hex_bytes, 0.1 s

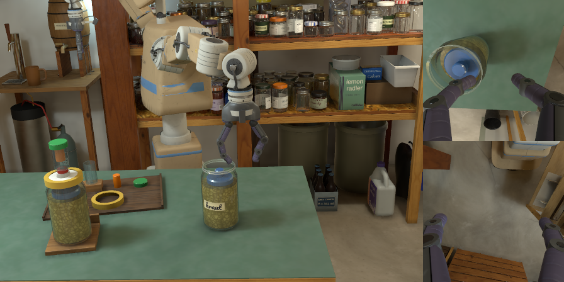R -557 370 2091, 0 100 0, 20 0 -98, 126, tips 0 -74 146, 0 74 147. L 53 484 1170, 0 100 0, 100 0 5, 50, tips 0 34 146, 0 -33 147. Base. Camera 668, -2 35 94, 100 5 0

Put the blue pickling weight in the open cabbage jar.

8008008008008008000008008008008008008008018018538008008009AD800800800800800800800800800
